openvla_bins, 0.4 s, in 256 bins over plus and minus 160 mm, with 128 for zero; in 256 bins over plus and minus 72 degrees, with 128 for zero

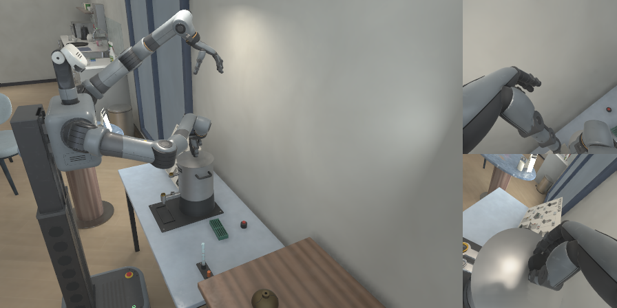R -191 -10 1658, -2 88 47, -37 -44 82, 27, tips 16 21 123, 25 64 125, 6 64 124, -14 43 56. L -103 -373 1426, -2 88 47, -93 16 -34, 96, tips 17 13 122, 29 -106 123, 6 -107 125, -18 -107 121. Base. Camera 1115, 2 -89 -46

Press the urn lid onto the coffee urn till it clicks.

128 115 121 128 128 128 32 128 128 128 128 128 128 128 128 128 128 128 128 128 128 128 128 128 128 255 128 128 128 128 128 128 128 128 128 128 128 128 128 128 128
